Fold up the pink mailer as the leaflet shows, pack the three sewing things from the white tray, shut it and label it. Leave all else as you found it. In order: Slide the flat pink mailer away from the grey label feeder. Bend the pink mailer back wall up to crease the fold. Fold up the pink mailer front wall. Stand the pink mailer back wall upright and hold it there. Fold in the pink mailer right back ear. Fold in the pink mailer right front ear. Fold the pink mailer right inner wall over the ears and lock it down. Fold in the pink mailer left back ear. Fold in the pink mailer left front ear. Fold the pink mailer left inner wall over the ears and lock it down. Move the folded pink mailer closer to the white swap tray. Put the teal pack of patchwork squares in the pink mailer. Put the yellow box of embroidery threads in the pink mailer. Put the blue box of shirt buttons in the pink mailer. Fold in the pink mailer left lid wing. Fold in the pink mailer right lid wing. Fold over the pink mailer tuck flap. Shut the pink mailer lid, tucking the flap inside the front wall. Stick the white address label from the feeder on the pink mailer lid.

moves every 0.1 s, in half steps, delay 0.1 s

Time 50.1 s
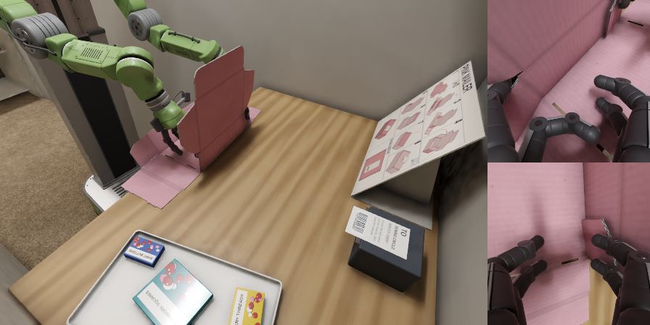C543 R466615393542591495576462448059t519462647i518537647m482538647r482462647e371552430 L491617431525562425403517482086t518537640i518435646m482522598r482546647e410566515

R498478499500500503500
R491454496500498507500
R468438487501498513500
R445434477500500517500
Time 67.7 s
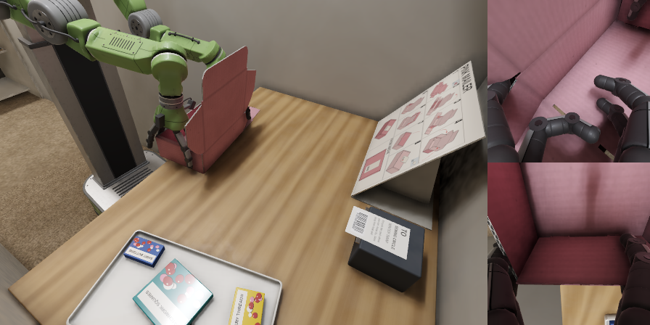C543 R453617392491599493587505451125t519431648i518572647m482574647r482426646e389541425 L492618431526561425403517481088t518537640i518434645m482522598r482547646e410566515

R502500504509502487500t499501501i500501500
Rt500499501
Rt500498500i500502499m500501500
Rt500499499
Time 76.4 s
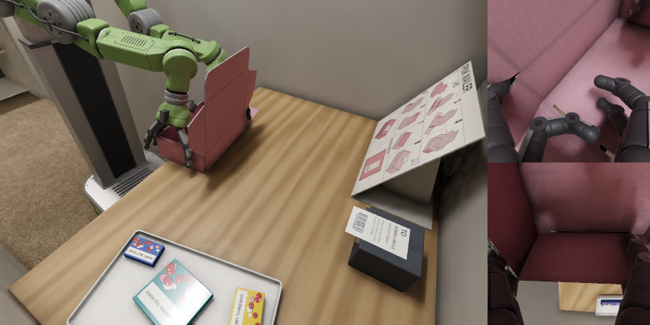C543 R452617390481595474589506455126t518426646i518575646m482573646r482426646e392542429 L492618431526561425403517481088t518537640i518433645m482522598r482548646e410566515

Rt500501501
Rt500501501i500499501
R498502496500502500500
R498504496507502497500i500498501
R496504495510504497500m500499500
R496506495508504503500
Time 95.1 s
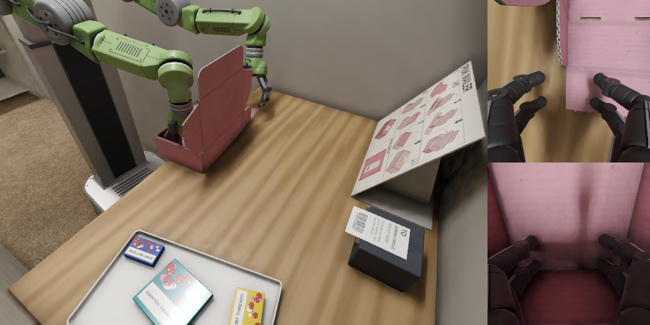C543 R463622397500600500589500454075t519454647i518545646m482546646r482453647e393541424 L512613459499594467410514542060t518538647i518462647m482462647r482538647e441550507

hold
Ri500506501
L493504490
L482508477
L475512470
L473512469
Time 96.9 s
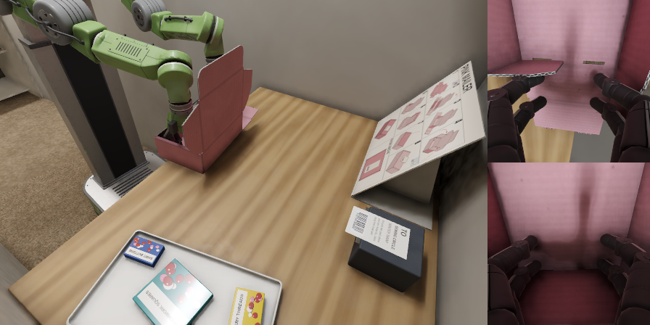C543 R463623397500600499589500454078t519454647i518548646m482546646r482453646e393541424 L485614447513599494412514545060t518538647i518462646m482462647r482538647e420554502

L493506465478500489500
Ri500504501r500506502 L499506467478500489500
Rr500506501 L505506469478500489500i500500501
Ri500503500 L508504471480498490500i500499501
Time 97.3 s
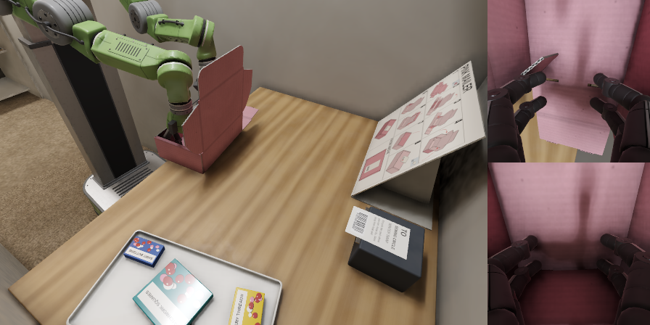C543 R462622397500600500589499454078t519454647i518548647m482546646r482454646e393541424 L484615439520596481413526542058t518538647i518464646m482462647r482538647e416557505

Ri500502500 L509506477481498492500
L510504480485498494500i500498500
L507504487491500496500i500498500
Ri500501501r500506501 Li500498500
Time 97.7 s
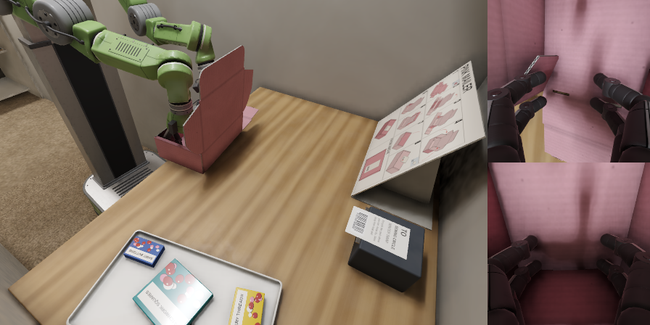C543 R462622397500600500589500454078t519454647i518548647m482546646r482454646e393541424 L485616434526592469415537537059t518538647i518464647m482462647r482538647e414560507

L501500498498500499500i500498500
Li500498500
Ri500501500 L499482502502500501500i500497500
Ri500500501 L497458508508500503500
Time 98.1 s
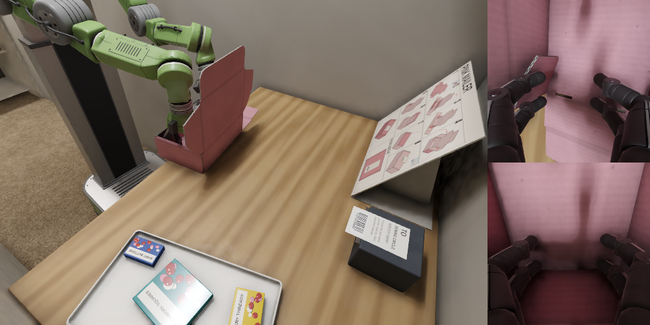C543 R462622397500600500589500454078t519454647i518548647m482546647r482454647e393541424 L486616433527591467415538536059t518538647i518463647m482462647r482538647e414560507

L493438530513500507500
Ri500500501 L486430557516502509500
Rr500507501 L482438580517502510500i500501500
Ri500499500 L481454595519502511500i500501500
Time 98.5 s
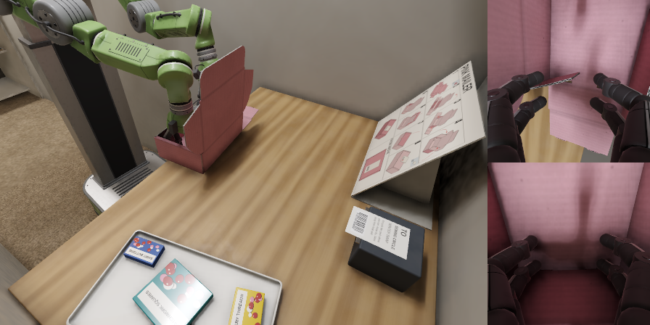C543 R463622397500600500589500454077t519454647i518547647m482546647r482453647e393541424 L484604440524594474414533539062t518538647i518461647m482462647r482538647e414556508

L479478601519502511500e482492529
Ri500499500 L476496601519500511500e476500530
Rr500507501 L483536574520500510500
Ri500498500 L495578538520502510500
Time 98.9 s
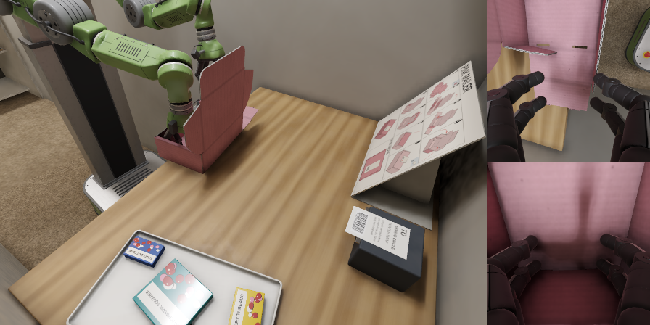C543 R463622397500600500589500454077t519454647i518547646m482546646r482453647e393540424 L479599462516598486412521544061t518538647i518461647m482462647r482538647e408555515

Rr500507501 L513574507514502508500
L530532489506500502500
L527504487
Ri500497501r500508501 L512498494500500497500
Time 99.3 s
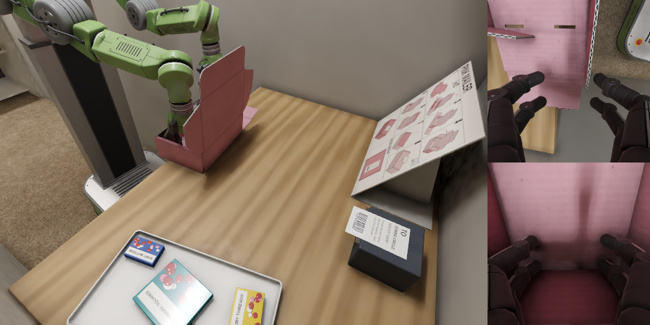C543 R463623397500600500589500454077t519454647i518547646m482546646r482453647e393540424 L482610464512599494412513546061t518538647i518461647m482462647r482538647e412556512

L501498498
Lt500499500
hold
hold
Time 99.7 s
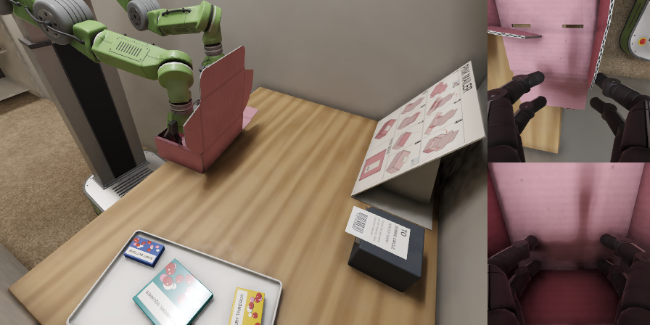C543 R463622397500600500589500454077t519454647i518547647m482546646r482454647e393540424 L484610463513599494412514546061t518539647i518461647m482462647r482538647e413556512

Ri500496501 L500500500
hold
Rr500509500
Ri500496500
Ri500495500 L500500500
hold
L505498496498500499500
L520496482497500493500
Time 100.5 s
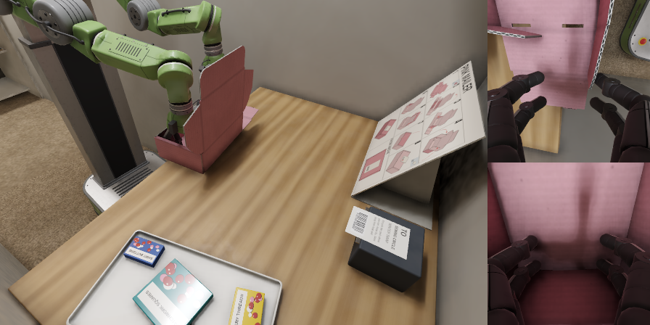C543 R463623397500600500589499454077t519454647i518547646m482546646r482453646e393541424 L484610463514599494412515546061t518538647i518461647m482462647r482538647e413556512

L531496468494500488500
Ri500494500 L526496457492500487500
Rr500510501 L518494451492500487500
L506494450493500485500
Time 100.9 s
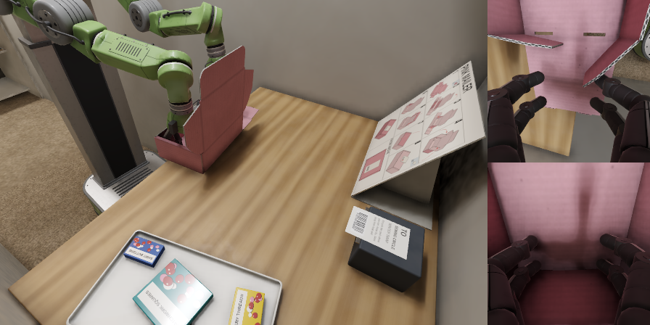C543 R463623397500600499589499454077t519454647i518547646m482546646r482453646e393541424 L489609457521597490414523545061t518539647i518461647m482462647r482538647e415557509

Ri500494501 L495496449493500485500
Ri500495501 L486496451494500491500
Rm500501501 L482496457496500495500t501499500
L476498461498500499500
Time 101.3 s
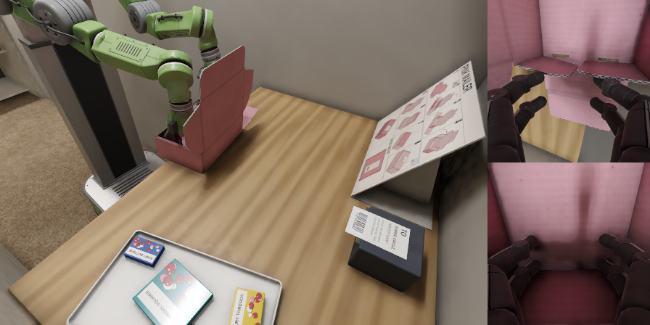C543 R463623397500600499589500454076t519454647i518546646m482546646r482453646e393541424 L488608446529595486416532544061t518538647i518461647m482462647r482538647e415557507

Rr500511501 L473500469500500503500
Rm500501500 L473500476
L473500483502500504500
L477500488
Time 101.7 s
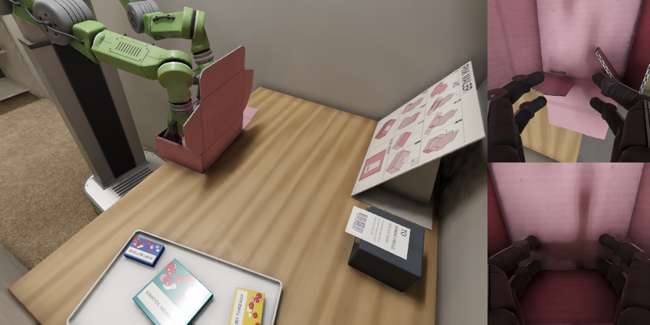C543 R463622397500600499589499454076t519454647i518546647m482546647r482453647e393541424 L483608440528595486416531544059t519537647i518461647m482462647r482538647e414557505

L483500493t500501500
L490500497
hold
Lt499502500
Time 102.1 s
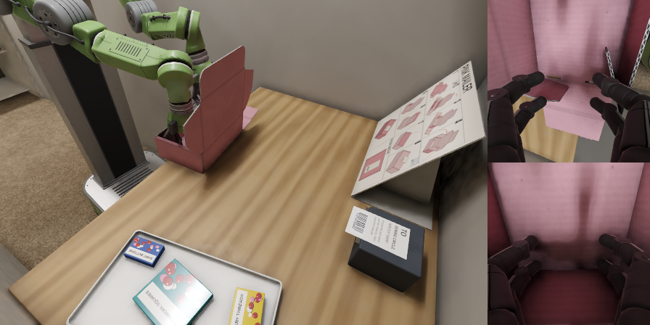C543 R463622397500600500589500454076t519454647i518546647m482546647r482453647e393541424 L480608439527595487416530544059t519537647i518461647m482462647r482538647e413557505

L502490501
Rr500512501 L508456506
L513434519500500503500t500502500
L519448553502500511500
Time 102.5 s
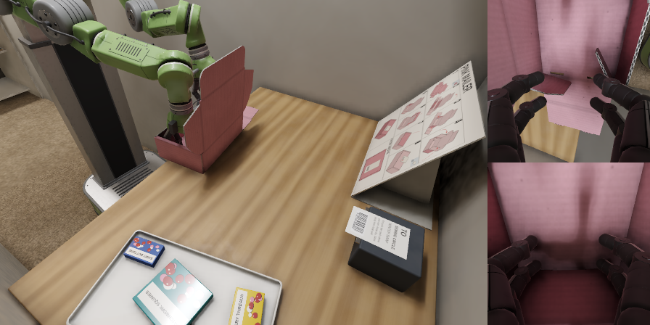C543 R463622397500600500589500454076t519454647i518546647m482546647r482453647e393541424 L481602440527595487416530544061t518538646i518461647m482462647r482538647e413555505

L522478585503500517500t501500500
Ri500495500 L523494598503500517500t500499500
Rr500512500 L519502600503500517500t500499500
L514514597504500518500
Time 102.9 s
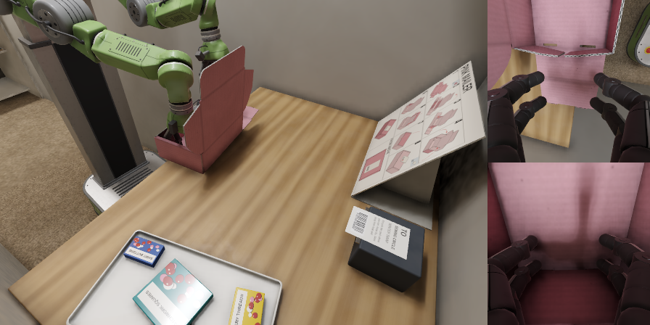C543 R463622397500600500589500454076t519454647i518546647m482546647r482454647e393540424 L485597457516598488413520545061t518539646i518461647m482462647r482538647e415552509

Rm500501500 L511528594503500517500e502508524
Rm500501500 L506540591495500514500e492518529
L503550588490500510500
L501554587486500505500
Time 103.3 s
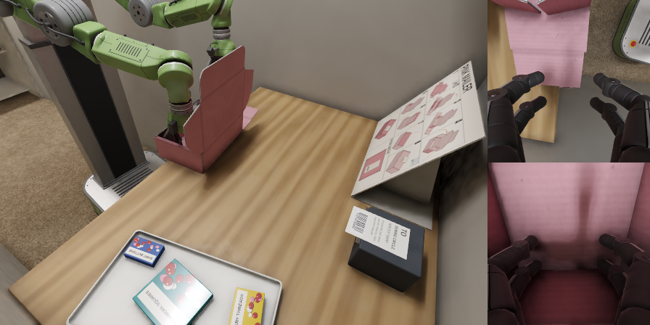C543 R463622397500600500589500454076t519454647i518546646m482546647r482454647e393541424 L487604477505599485411511545061t518538646i518461647m482462647r482538647e414554515

L500560582486502502500
L499572566484502498500
L498582548486502495500
L496584526487504493500
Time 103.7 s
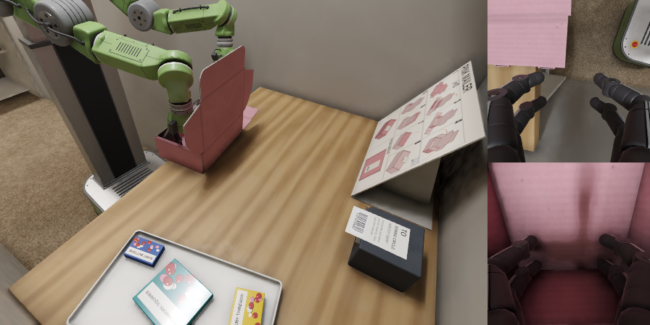C543 R463622397500600500589500454076t519454647i518546646m482546647r482454647e393541424 L487618493503596474412515545061t518538646i518461647m482462647r482538647e409559521

L495576506490504493500
L495560496492502494500
L496540495494500495500
Rr500511500 L498520496
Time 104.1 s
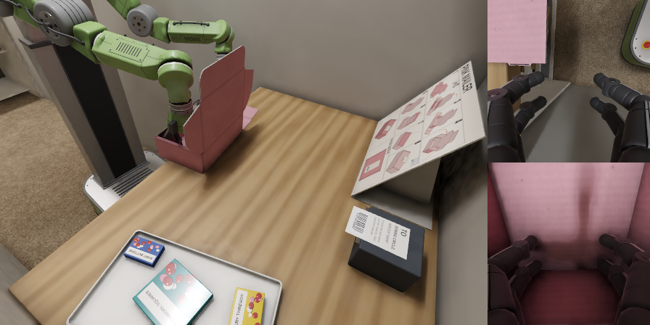C543 R463622397500600500589500454076t519454647i518546646m482546647r482454647e393541424 L486632495506594467414522545061t518538646i518461647m482462647r482538647e406564522

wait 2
Rr500510501
hold
L498500496
L492502487
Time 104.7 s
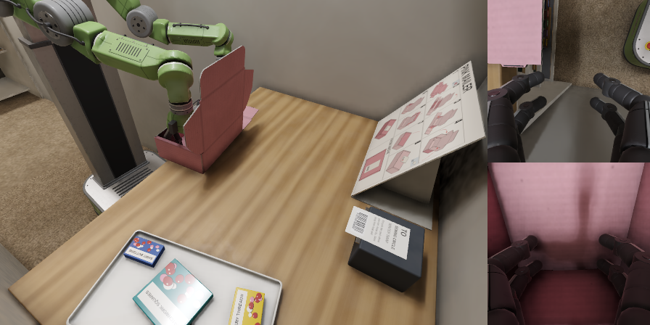C543 R463622397500600500589500454076t519454647i518546646m482546647r482455646e393541424 L486634494507594466414523545061t518538646i518461647m482462647r482538647e406565522

Rm500501500r500509501 L485496479
Rm500500501 L487476481502500501500
Rm500500501 L490454483504500505500
Ri500496501m500500501 L490442480503500510500
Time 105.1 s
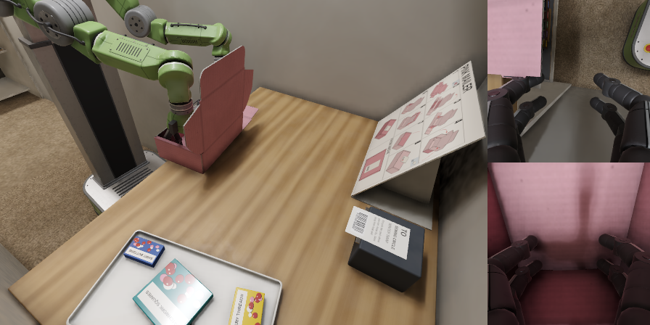C543 R463622397500600499589500454076t519454647i518546646m482546647r482455647e393541424 L485632492507594466413523544061t518538646i518462647m482462647r482538647e404564522

Rm500499500 L489436477506502512500
Rr500504501 L490432473512502511500
Ri500499501r500503501 L489434467515502511500
Ri500500501r500502501 L486440465515500511500
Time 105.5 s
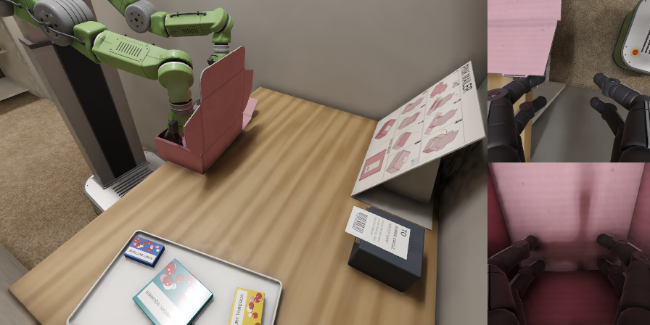C543 R463622397500600499589499454073t519454647i518543647m482546647r482459647e393541424 L483619488501596471412515544060t518538646i518463647m482462647r482538647e406560521

Rr500501501 L484446464512500511500
Ri500501500r500500501 L484452461508502506500
Ri500502500r500499500 L484454457504502501500
Rr500498500e497506500 L481454452506500499500i500498500e504488488
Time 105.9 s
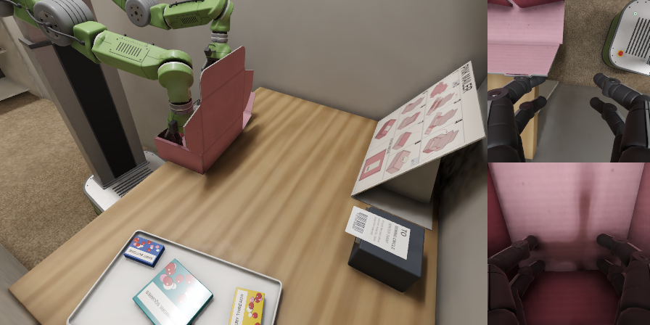C543 R463622397500600500589499454073t519454647i518543647m482546647r482459647e393541424 L480607481496598478411506545059t518538646i518463647m482462647r482538647e409554519

Ri500503500r500497500 L479454448506500499500
Ri500504500r500497501 L478458445507502497500
Ri500505500m500501500r500496501 L478464445508502496500i500498500
Rr500495501 L478472445508500496500
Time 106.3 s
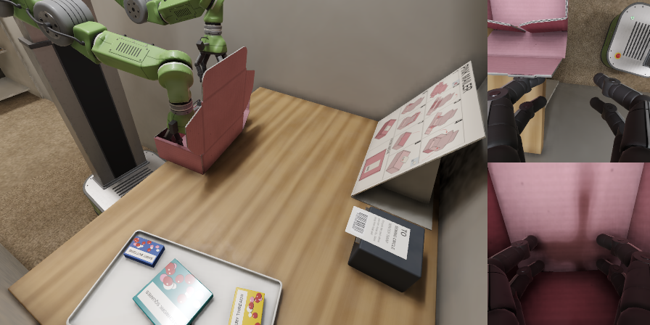C543 R463623397501600499589499454073t519454647i518543646m482546647r482458646e393541424 L476598471498598483411506545059t518538646i518463647m482462647r482538647e410551516

Ri500505500r500494501 L478480445508500496500i500497500
L477488444508500496500
Ri500505501r500493502 L476496448
Rr500492502 L480506456496500505500
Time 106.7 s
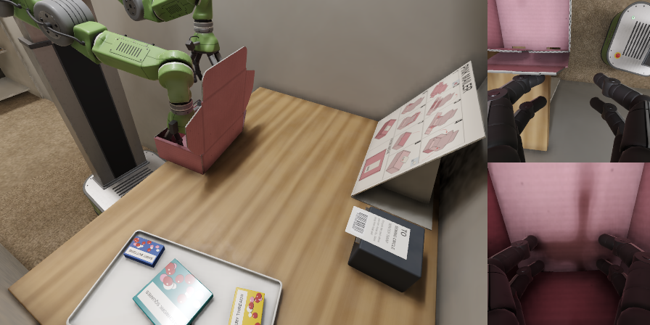C543 R463623397500600499589499454076t519454647i518546646m482546646r482458646e393541424 L471594460501599489411506546060t518538646i518462646m482462647r482538647e411548512

Rr500491502 L486516465487500511500
L490524476482500514500
Ri500503500r500490501 L494530488481500516500i500500501
Rr500489501 L498534496481502516500
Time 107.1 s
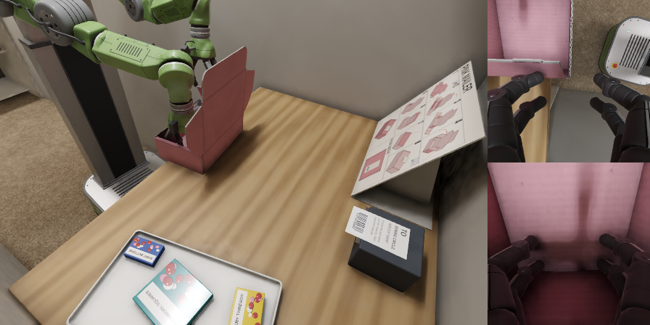C543 R463622397500600500589500454077t519454647i518546647m482546647r482457647e393541424 L468596452495598482411503545062t518538646i518461646m482462647r482538647e412549511

L500536500482502514500
Rr500488500 L499536502485500511500
Rr500487500 L497534500487500508500i500501500
L497532500
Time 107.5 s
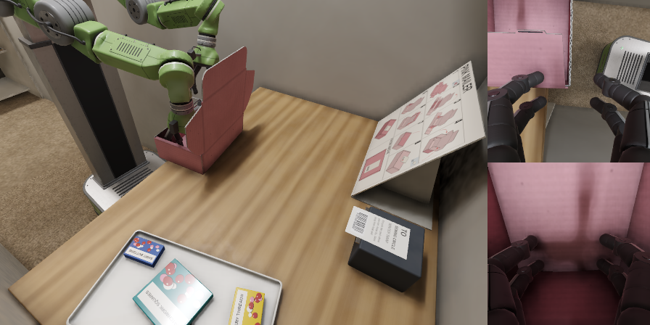C543 R463622397500600500589500454077t519454647i518547647m482546647r482457647e393541424 L468602451485594469411501545061t518538646i518461647m482462647r482538647e413551512

Rr500486500 L496530499503500500500
Ri500502500 L494530501514500495500i500500501
Rr500486500 L496526499520500492500
L494524498526500492500
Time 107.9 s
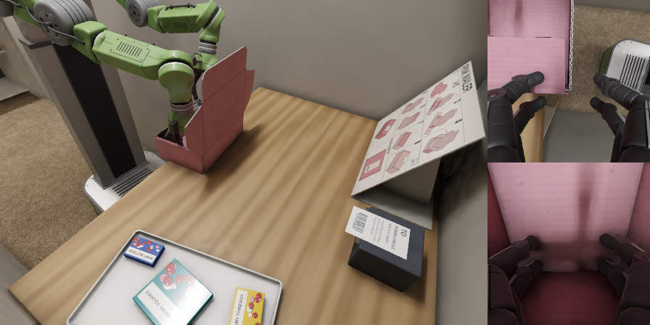C543 R463622397500600500589500454077t519454647i518547647m482546647r482455647e393541424 L468607451486594469411502545061t518538646i518461646m482462647r482538647e412553513

Rm500499500 L493530500530500489500
Rr500488500 L494534501531500488500
Ri500501500 L497536500528500488500
L497534500525498489500
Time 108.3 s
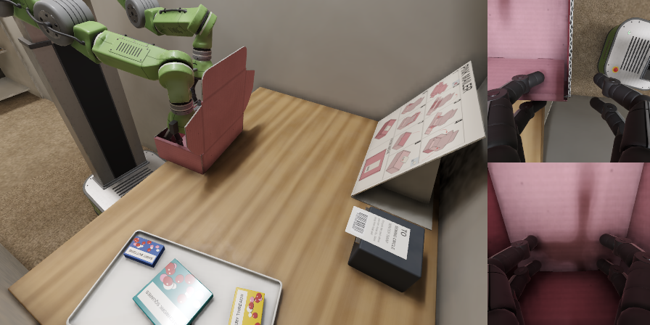C543 R463623397500600500589500454077t519454647i518547647m482546647r482453646e393541424 L467612450494599486411501546061t518538646i518462647m482462647r482538647e413554509

L499530502523498489500
L498526506519498491500i500500501
Rr500491500 L500520510516498494500
Rr500493500 L502518514519498494500
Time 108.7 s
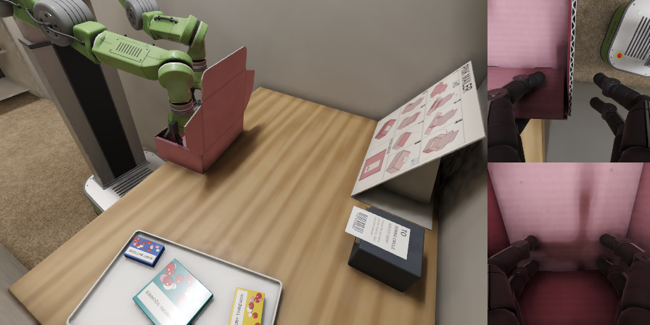C543 R463623397500600500589499454077t519454647i518547646m482546646r482451646e393541424 L467617449502600499411502546060t518538646i518463646m482462647r482538647e413554506

Rr500494501 L504518518526500492500
L505516524530498489500i500499502
Ri500499500r500495501 L505514524531498491500i500498502
Rr500496501 L505510521531498491500
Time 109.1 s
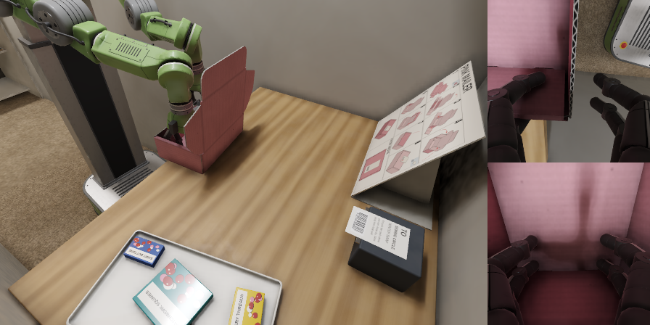C543 R463623397500600500589500454077t519454647i518547646m482546646r482450646e393541424 L468617450508599510411503546059t518538646i518463646m482462647r482538647e413554503

Rr500499501 L506506519529498491500
Rm500501501r500501501 L504504518523498492500i500499501
Rr500503501
Rr500506501 L501506508502498501500
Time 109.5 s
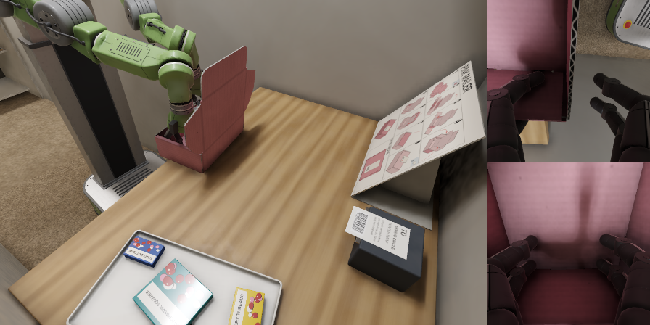C543 R463623397500600500589500454077t519454647i518547646m482545646r482446647e393541424 L468617452515596525411501546061t518538646i518461647m482461646r482538647e414553499

Ri500499501r500508501 L500508507496498505500
Rr500508501 L501512506498498503500m500501500
Rr500509500 L501514506
Rr500510500 L502516504502498501500i500501500m500502501
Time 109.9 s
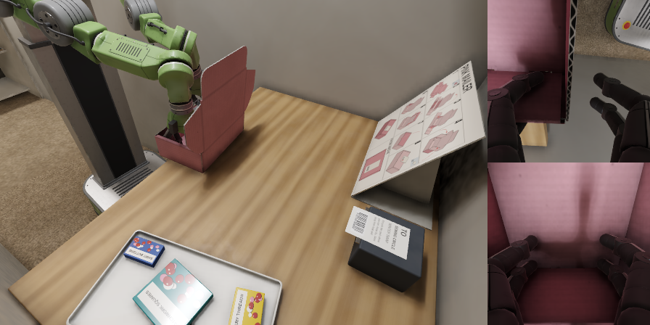C543 R463622397500600499589499454077t519454647i518547647m482547647r482448647e393541424 L468618453513596523411501546061t518538646i518461647m482461646r482538647e414553500

Ri500498500m500499500r500511500 L502518504500500503500
Rr500511501 L500514503499500502500
Rt500501500i500495500m500495500r500509501 L498512503498500503500m500502500
Rt500508499i500485499m500486499r500516500 Li500500499
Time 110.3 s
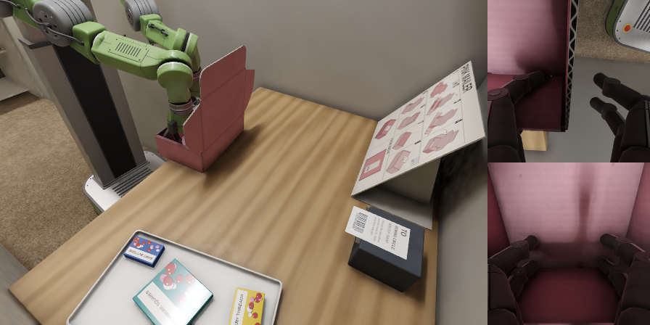C543 R463623397501600499589499454077t519454647i518547647m482547647r482449646e393541424 L468620453513597521411502546060t518538646i518462647m482461647r482538647e414554500

Rt500515499i500476498m500477498r500525499 L499506502
Rt500514498r500526498
Rt500504500i500492500m500492500r500517500
Rt500498500i500502500m500502500r500508500 L497500500499500502500t500504500i500496500m500497499r500504499
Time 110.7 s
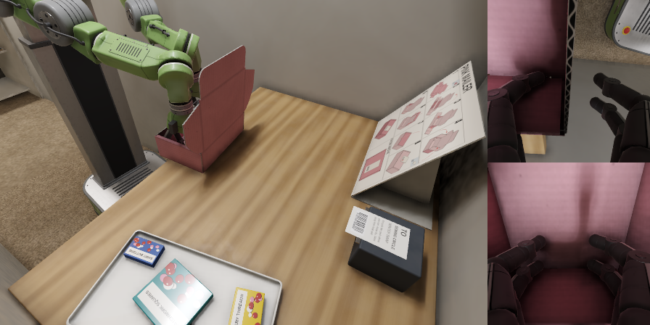C543 R462623397500600500589500454044t519467645i518528645m482528645r482464645e393541424 L468621453512597520411501545060t518538646i518462646m482462647r482538647e414554501

Rt500496501i500506501m500506501r500501501 L497492498494500505500t500506500i500493500m500494499r500506499
Rt500495501i500509501m500509501r500497501 L498486496487500508500i500493500m500493499
Ri500509502m500509502r500496502 L499484494483502510500i500494500m500494500r500503500
R493508503t500495501i500509502m500509502r500496502 L496488495481502509500i500499500
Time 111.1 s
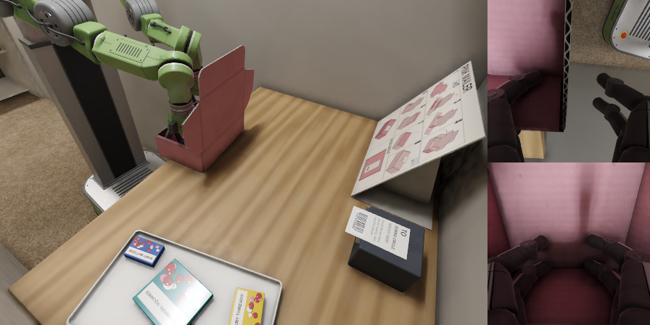C543 R463623397500600500589500454048t519466646i518530645m482530645r482466645e393541424 L468620452508599515411501545071t518543646i518456646m482458646r482543646e414554502

R492486504t500495501i500509502m500509502r500495502 L496490495481500509500m500500501e496508516
R495458504i500509501m500509501 L502492494484500506500m500501500e498510513
R500422503t499500500i500503500m500504500 L519494491485500494500i500501500
R491406509500500497500t500501500i500499500m500499500r500500499e481486509 L529498491487500483500m500501500
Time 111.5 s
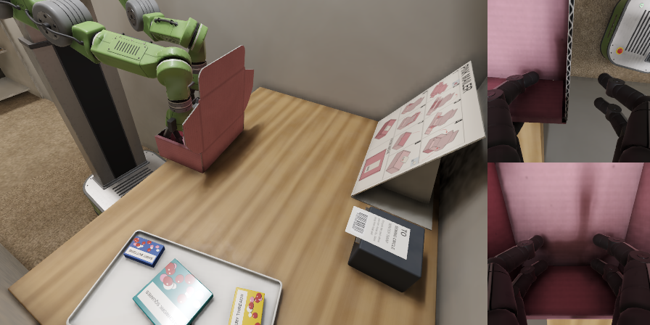C543 R462619397500600500589500454062t519461647i518539647m482539647r482462647e391541425 L468618450502600502411501546073t518544646i518455646m482455647r482544646e413555506

R469412519498500496500e459506520 L518500496492500487500e496510505
R446434530496498495500i500498500m500498500
R431482537497498493500
R433526535497500493500 L497500500501500498500
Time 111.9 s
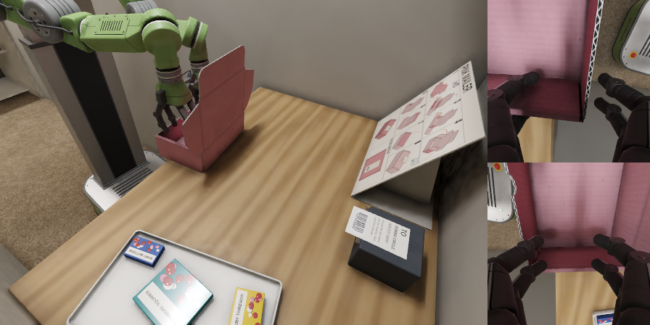C543 R457602401504600498589496455061t519462647i518539647m482539647r482462646e382541429 L472618449510599495411511545073t518544646i518455646m482456647r482544646e412557507

R456560520496500495500
R484572508498500496500 L500500500
R496564502500500497500
R500542500500500497500
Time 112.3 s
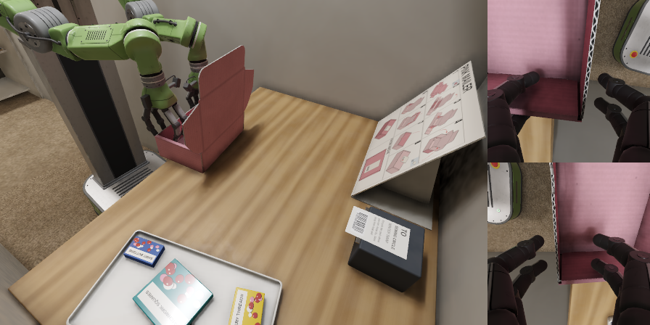C543 R448612405508600496589491455060t519462647i518538647m482539647r482462646e370550434 L472618449510599496412511545073t518544646i518455646m482456647r482544646e412557507

R497520500
R496504502498500499500
hold
hold
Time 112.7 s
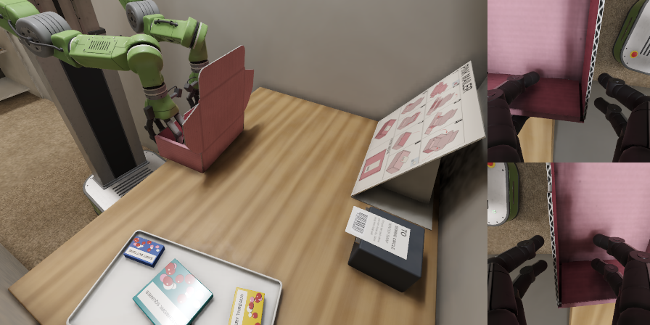C543 R448617405509599496589490455060t519462647i518538647m482539647r482462646e369552434 L472618449510599496412511545073t518544646i518455646m482456647r482544646e412557507

hold
hold
R498498499
R496498499
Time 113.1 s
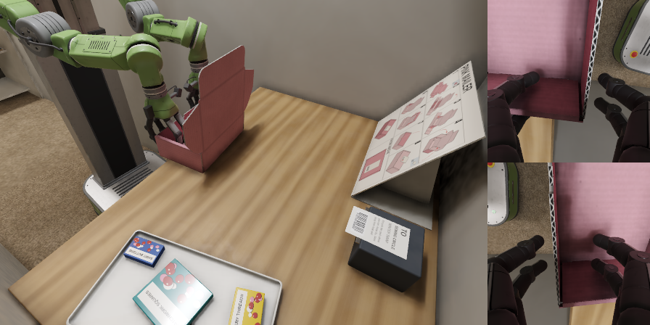C543 R448617405510599495589489455060t519462647i518538647m482539647r482462646e369552435 L472618449510599496412511545073t518544646i518455646m482456647r482544646e412557507

hold
hold
hold
R507498497500502500500 L511498495500502500500
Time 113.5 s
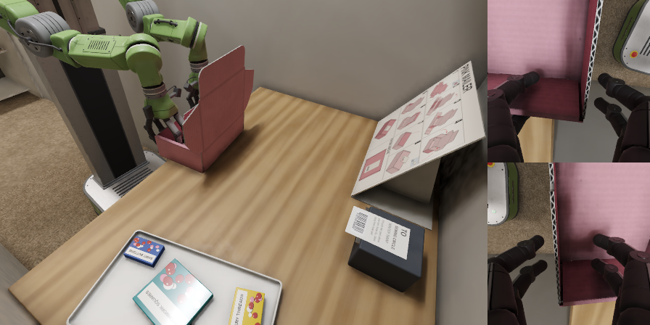C543 R448617405510599495589489455060t519462647i518538647m482539647r482462646e369553435 L472618449510599496412511545073t518544646i518455646m482456647r482544646e412557507

R517498493500504500500 L524498488500504500500
R522498479498504496500 L528498475498504496500
R522498466494502491500 L526496464494504491500
R524494453492502484500 L527492453492502484500
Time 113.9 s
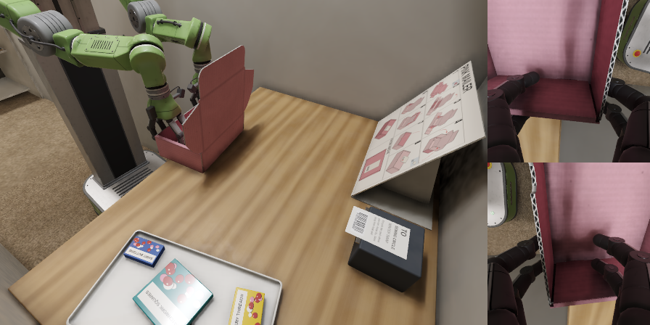C543 R451617403510599495588488453060t519462647i518538647m482539647r482462646e372551433 L476618446511599495413512547073t518544646i518455646m482456647r482544646e415556504

R528490444490502480500 L530490441490502480500
R528490437490502480500 L532490435490502480500
R531492436490502480500 L532490435488502479500
R531494436488502479500 L532492435488502479500
